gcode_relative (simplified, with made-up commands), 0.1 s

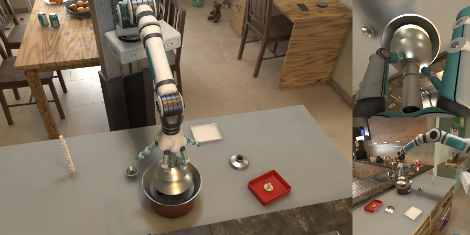R 748 -184 231, 3 -1 -100, 97 -24 3, 52, tips 0 -34 146, 113 -37 129, 20 27 146, -20 28 146, -112 -36 130. Base. Camera 1384 -542 1096, -64 38 -67, 51 86 0

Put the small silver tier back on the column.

G91 G1 X0.2 Y0.0 Z10.9 A0.0 B0.0 C0.0 S57.2
M100 (ring) -1.0 0.0 0.0
